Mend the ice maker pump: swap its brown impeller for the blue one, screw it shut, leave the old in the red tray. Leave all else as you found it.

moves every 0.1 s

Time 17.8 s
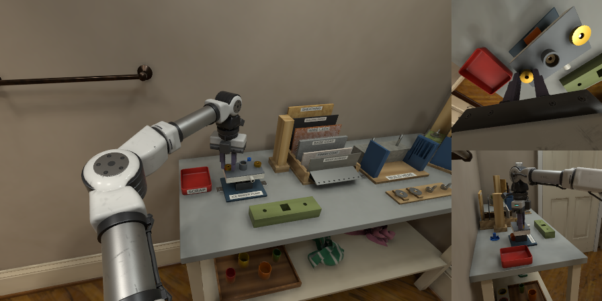C533 R505618395500600500599500483026e455566320

R499497499499435500500
R499497499499435500500
R499497500499435500500
R499497500499435500500
R499497500499434501500
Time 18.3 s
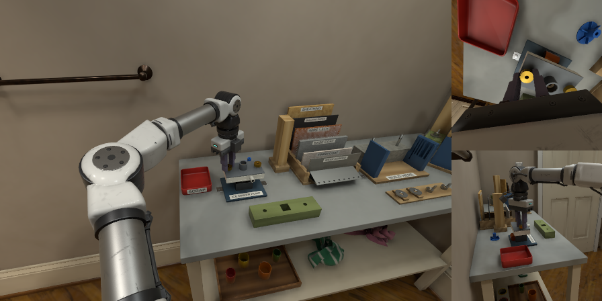C533 R504618395501600500559500581026e456562319

R499497500499434501500
R499497500499435501500
R499497500499437500500
R499497500499444500500
R499497500499454500500
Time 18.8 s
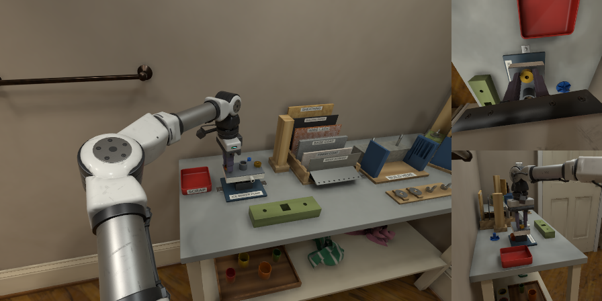C533 R504617395501600500459500591026e457557318

R499497500499472501500
hold
R499497500500498500500
hold
hold
R499499500500500500510
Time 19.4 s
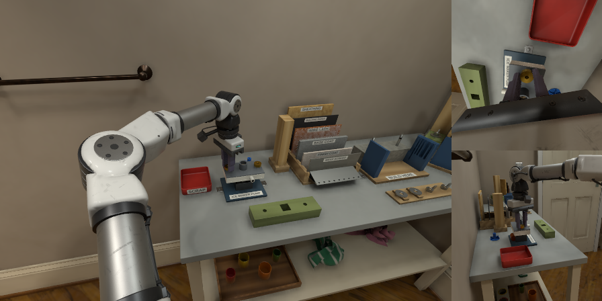C533 R504617395500600500444500583026e458556317

R499500500500502500509
R499501500500516500500
R500501500500534500500
R501501500500550500500
R501500500501559500500
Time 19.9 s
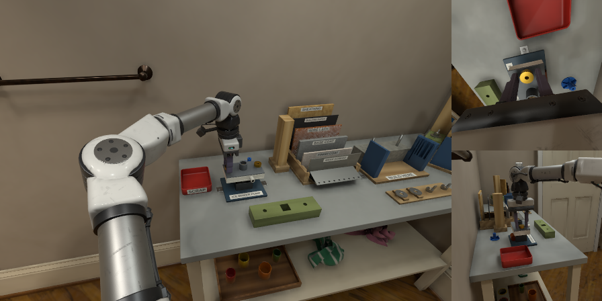C533 R504618395500600500491500600035e457558318

R500500500501564500500
R500500500501565500500
R500500500500565500500
R500500500500565500500
R500500500500565500500
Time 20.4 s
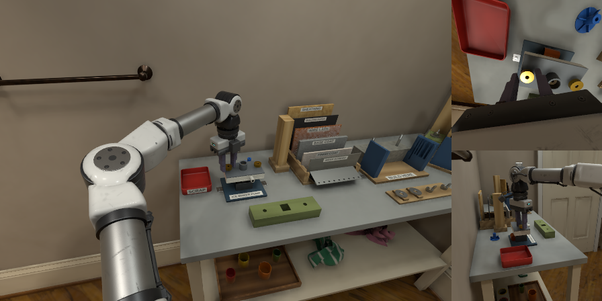C533 R504618395500600499586500552035e456563319

R500500500501565500500
R500500500501565500500
R500500500501565500500
R500500500500565500500
R500500500500565500500
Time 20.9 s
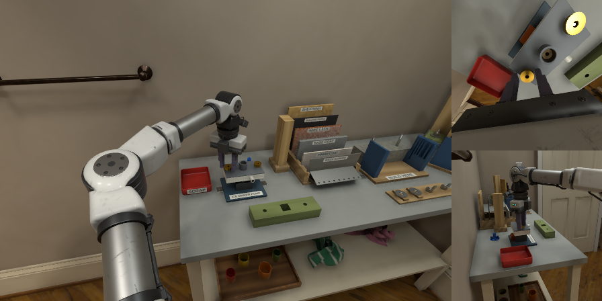C533 R504618395499600500584500445035e455566320

R500500500500565500500
R500500500501565500500
R500500500501565500500
R500500500500565500500
R500500500500564500500
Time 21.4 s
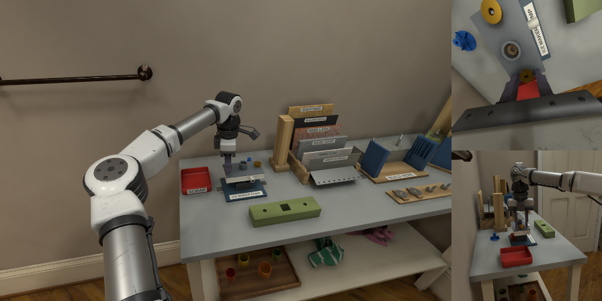C533 R504618395499600500487500401035e455569321

R500500500500564500500
R500500500500565500500
R500500500501564500500
R500500500501557500500
R500500500500546500466
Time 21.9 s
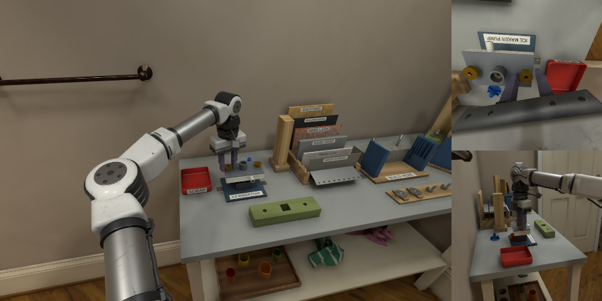C533 R504618395500600501408500461035e454572321

R500500500500527500500
R501500500500508500500
R500499500500485500500
R499499500499467500500
R499498500499451500500
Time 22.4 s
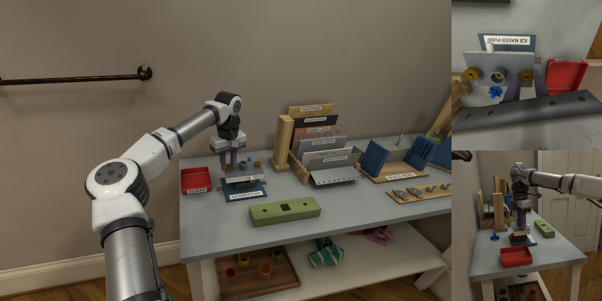C533 R505618395500600500414500449026e454572321

R499498500499441500500
R499497500500436501500
R499497500499435501500
R499496500499435500500
R499496500499435500500e501495499
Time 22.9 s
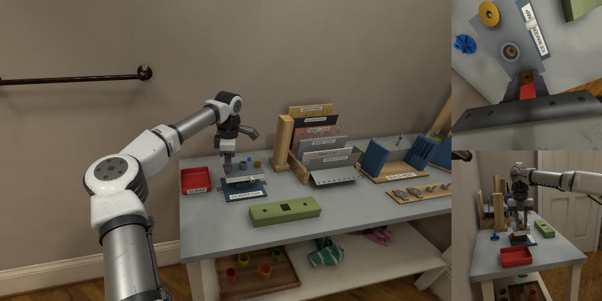C533 R505618395500600500505500400026e455569320

R499496500499435500500e501497500
R499496500499435500500
R499496500499435500500
R499496500499434500500
R499496500499434500500
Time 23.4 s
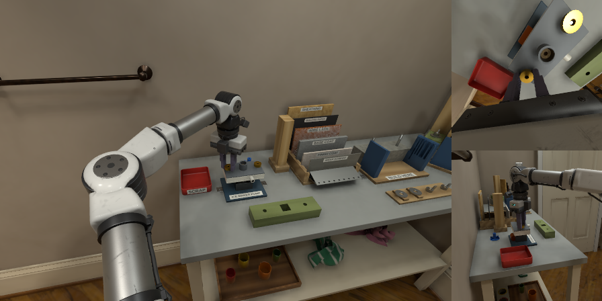C533 R504618395500600500592500462026e455567320

R499496500499435500500
R499496500499435500500
R499496500499435500500
R499496500499435500500
R499496500499435500500
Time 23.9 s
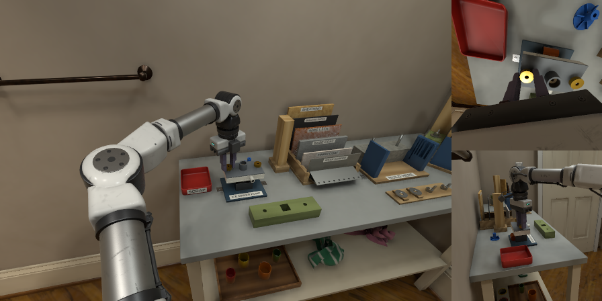C533 R504618395501600500575500566026e456563319

R499496500499435501500
R499496500499435501500
R499496500499435501500
R499496500499436501500
R499497500499443501500
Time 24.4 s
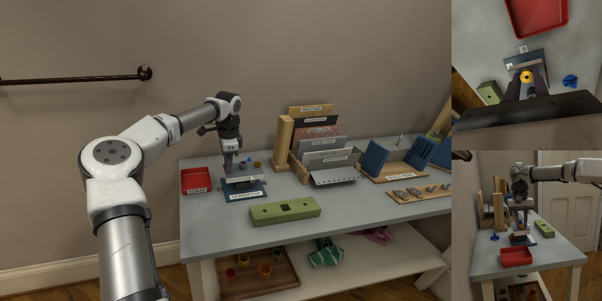C533 R504617395501600500475500597026e457559318

R499497500499454500500
R499497500500473500500
R499497500500489500500
hold
hold
R499498500500500500510
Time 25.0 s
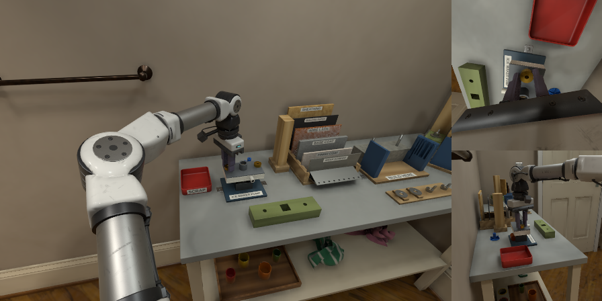C533 R504617395501600500444500583026e457556317

R499500500500502500509
R499500500500516500500
R500500500500534500500
R500500500500550500500
R500500500500560500500
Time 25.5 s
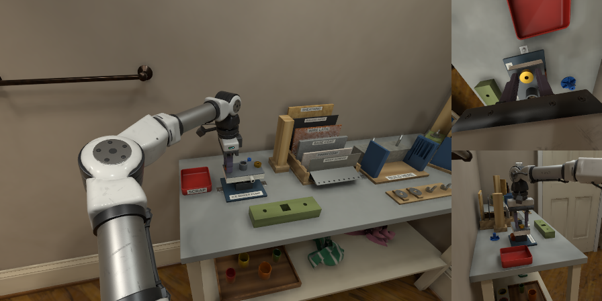C533 R504617395501600500481500598035e457558318

R500500499501564500500
R500501500501565500500
R500500500501565500500
R500500500501565500500
R500500500501565500500
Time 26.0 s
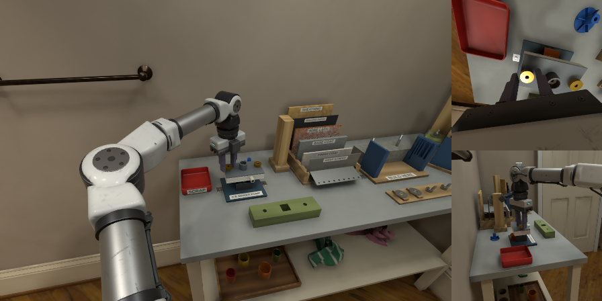C533 R504617395500600500586500552035e456563319

R499500500501565500500
R500500500500565500500
R500500500501565500500
R501500500501565500500
R500500500501565500500
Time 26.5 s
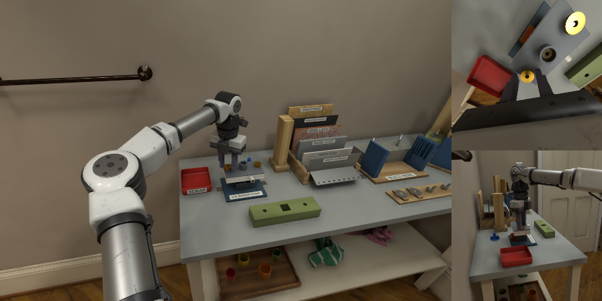C533 R504618395500600500584500445035e455567320

R500500500500565500500
R500500500501565500500
R500500500501564500500
R500500500501564500500
R500500500500565500500
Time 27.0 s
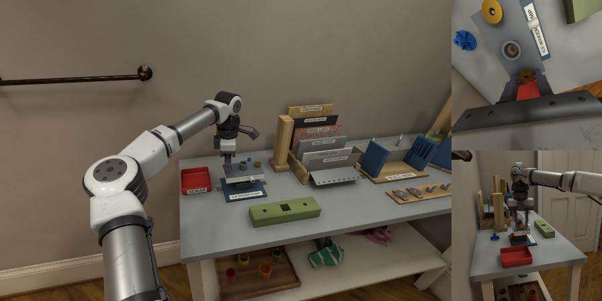C533 R504618395500600501488500401035e454570320

R500500500500565500500
R500500500501565500500
R500500500501564500500
R500500500501557501500
R501500500500547500465
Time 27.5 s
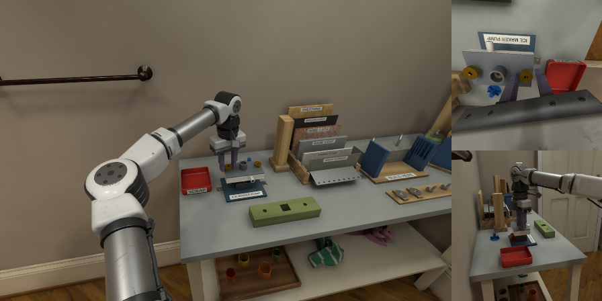C533 R504618395500600501408500461035e454572321

R501500500500528500500
R500500500500508500500
R500499500500485500500
R499499500500467500500
R499498500500450500500
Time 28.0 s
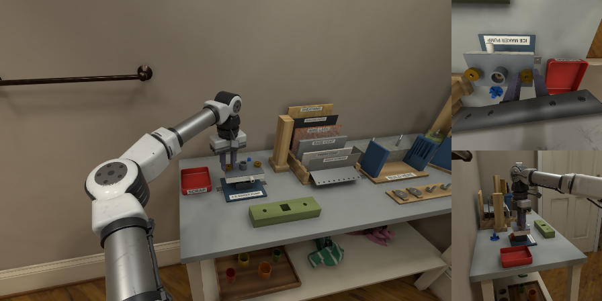C533 R505618395500600501413500450026e454572321

R499498500499441500500
R499497500499436500500
R499497500499435500500
R499497500499435501500
R499496500499435501500
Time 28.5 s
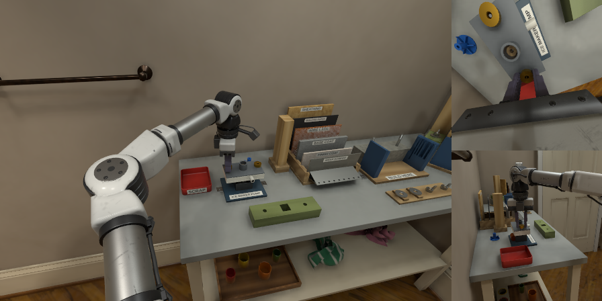C533 R505617395500600500505500400026e455569320

R499496500500435501500
R499496500500435500500e500496499
R499496500500435500500
R499496500499434500500
R499496500499434500500
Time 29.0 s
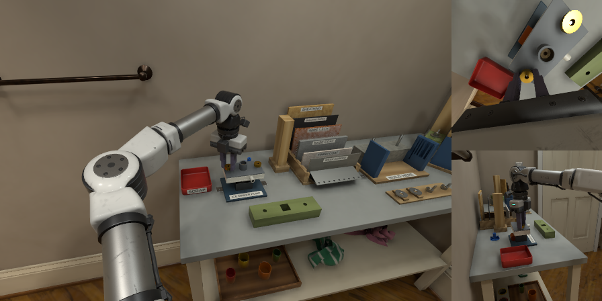C533 R505617395500600500592500461026e455567320

R499496500499435500500
R499496500500435500500
R499496500500435500500
R499496500499435500500
R499496500499435500500
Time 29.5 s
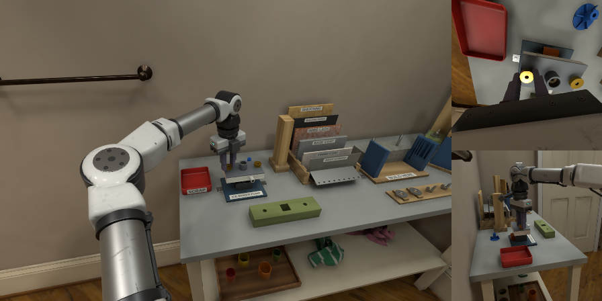C533 R504617395500600499575500566026e456563319

R499496500499435500500
R499496500500435501500
R499496500499435501500
R499496500499436501500
R499497500499443500500
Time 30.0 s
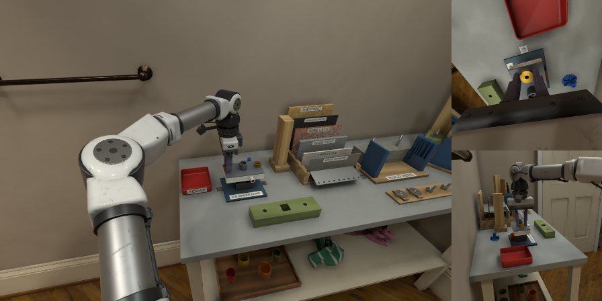C533 R504616395500600500475500597026e457558318

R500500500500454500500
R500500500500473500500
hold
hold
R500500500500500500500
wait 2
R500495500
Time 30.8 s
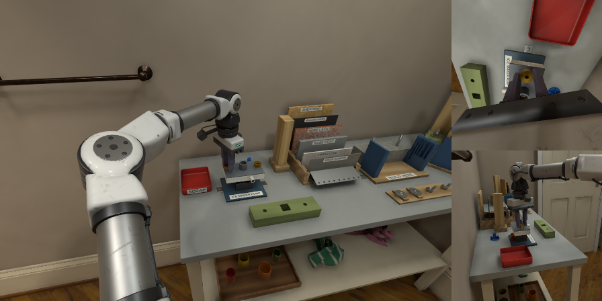C533 R504616395501600500445500583026e458556318

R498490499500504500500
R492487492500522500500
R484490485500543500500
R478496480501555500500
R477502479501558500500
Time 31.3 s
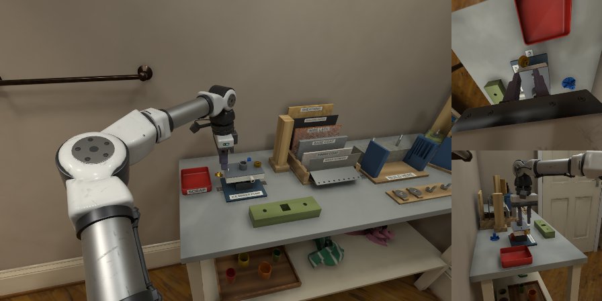C533 R499612390501600500490500600022e451555314

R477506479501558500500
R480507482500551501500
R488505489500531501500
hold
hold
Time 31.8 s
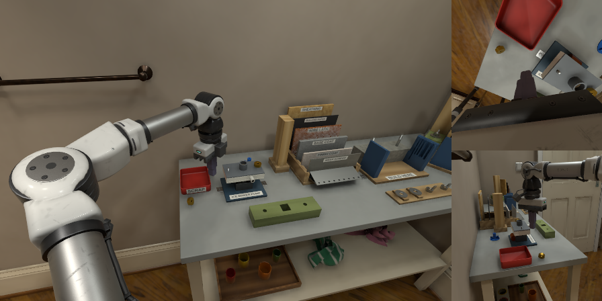C533 R491614383500600500555500584000e441558308

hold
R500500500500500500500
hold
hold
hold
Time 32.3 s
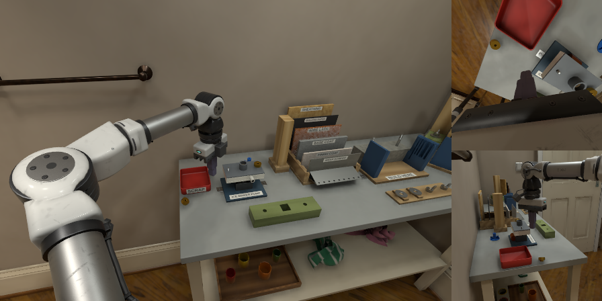C533 R491614383500600500555500584000e441558308

hold
hold
R491508495504498507540e496498496
R482516491507495515540e491501493
R475522488511493521540e489503492
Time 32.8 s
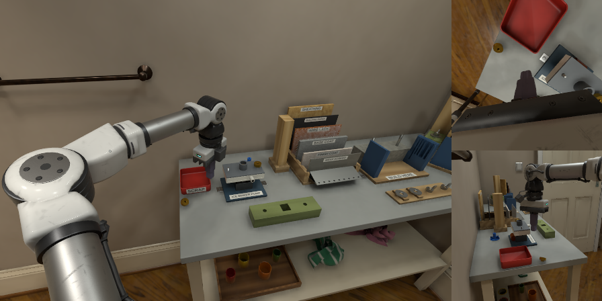C533 R488617381490599505552501585002e440558306

R474523487512493523540e490504493
R473524486513493524530e494499494
R473522487514493523500e499494496
R476520488513494521500e499500499
R480516490511495517500e498510503
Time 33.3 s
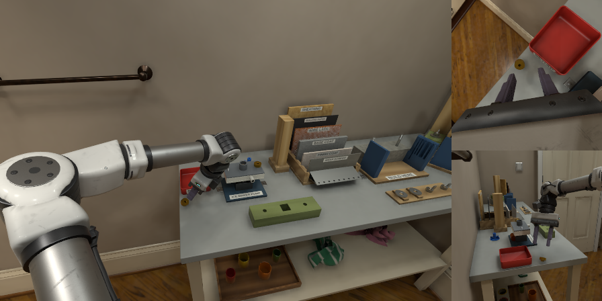C533 R475628375452585523542499591047e437558304

R489510494506497510500e498511503
hold
R500500499500500501500
R500499500
hold
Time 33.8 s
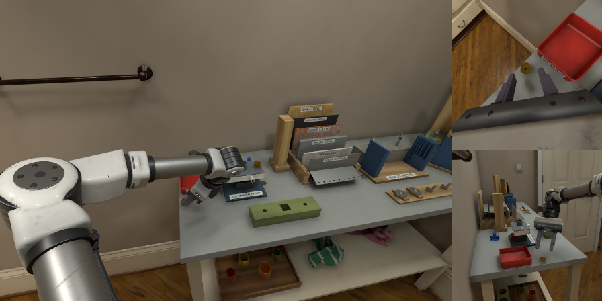C533 R472631373444579526540498592047e437560305

R497504501500500500494
R492511502
R489516503
R489516504
R491513504500500499500
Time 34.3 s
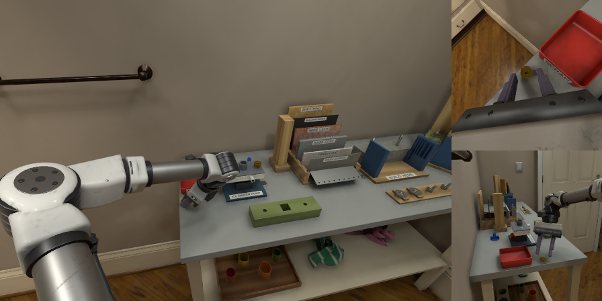C533 R469636374444579526540498592041e435563304

R493510503
R495506502
hold
hold
R501500500500500500460
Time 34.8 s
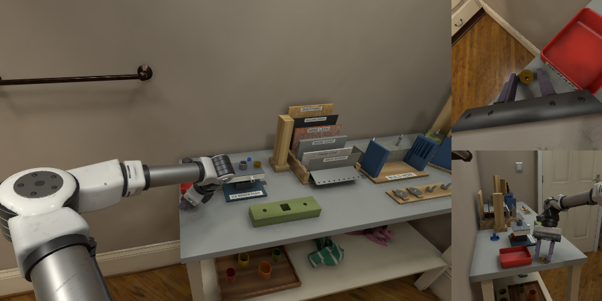C533 R467639375445579526540498592041e434564304

hold
hold
hold
hold
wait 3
R500495500
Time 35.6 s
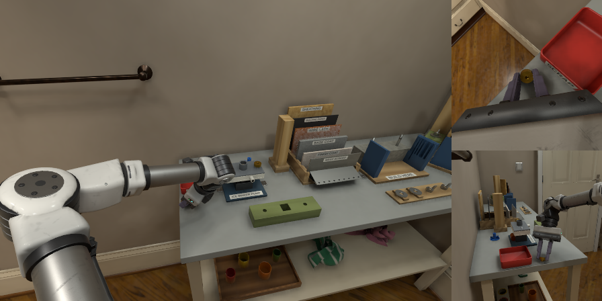C533 R467639375445579526540498592026e434564304

R500490500
R500485500
R500483499498502500500
R504485500488514499500
R509489500478528497500
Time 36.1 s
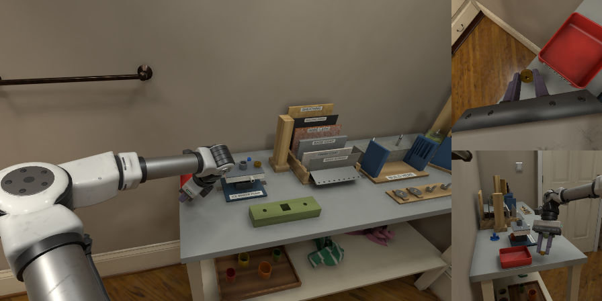C533 R468632375448582524550507586026e434561303

R513494501473536495500
R516497501474538493500
R517499502477540492500
R518501501479541492500
R518502501481542491500
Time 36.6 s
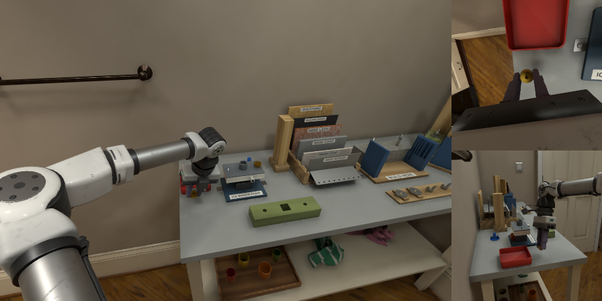C533 R476631376472595513593523529026e432562302

R518503501483542490500
R516505502485543489500
R515507501488542489500
R512509500491538489500
R507508499494532490500
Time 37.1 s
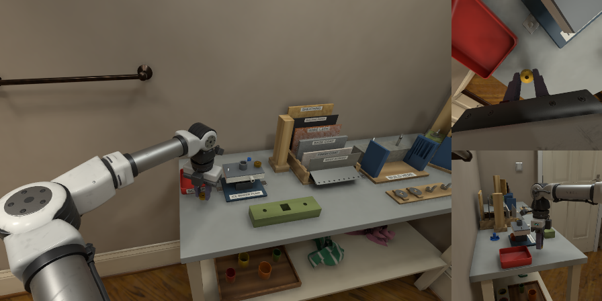C533 R483634376496600502591504458026e431571303

R502505499496520494500
R501502500
hold
hold
hold
R499506500
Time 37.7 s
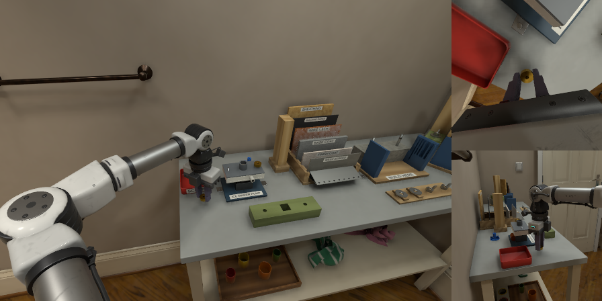C533 R484635376500600500585500448026e431574303

R499512500
R498514500
R499510500500500500517
R499505500
R500502500
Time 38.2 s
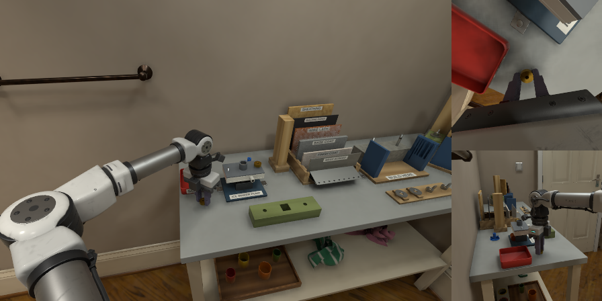C533 R483640376500600500585500448026e430576304

hold
hold
hold
hold
hold
R500486500500508500500
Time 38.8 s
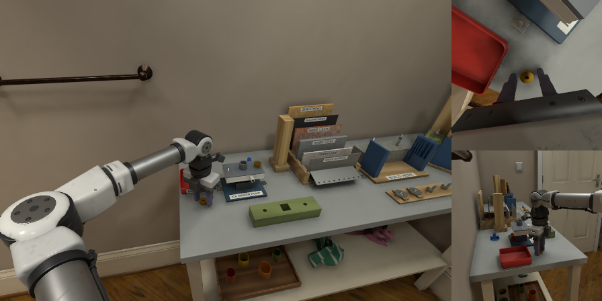C533 R483640376500600500585500447043e430576304

R500471500500519500503
R500456500501536500500
R501450500501550500500
R507448503500559500500
R516451507500561500500
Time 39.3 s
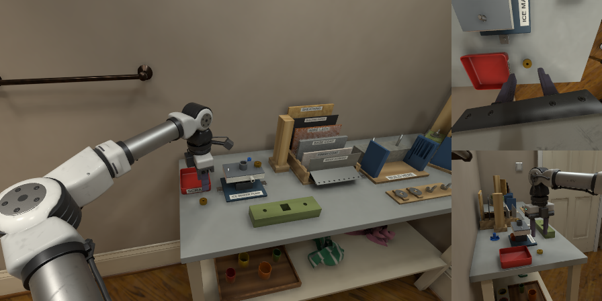C533 R485617377500600500526500403046e432569303

R529462514500561500500
R538474519500561500500
R545487522500561500500
R548495523501561500500
R549500524501561500500
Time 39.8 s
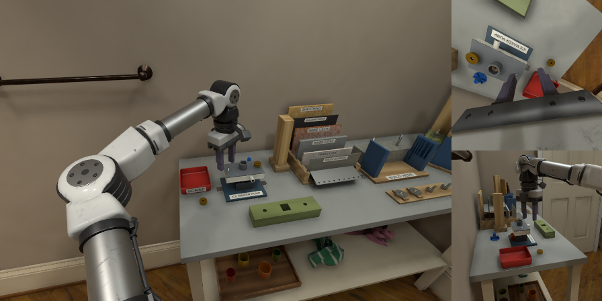C533 R505607387501600500429500429046e448567316

R549501525501561500500
R549502525501561500500
R547502524501559500500
R540502520501550500500
R531501515501539500500
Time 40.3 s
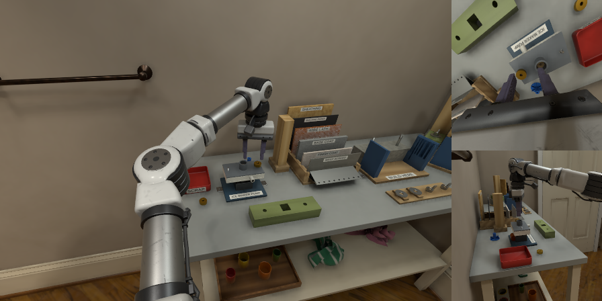C533 R528608398500600499402500517046e473569327

R517500509501523500500
hold
hold
R500500500
hold
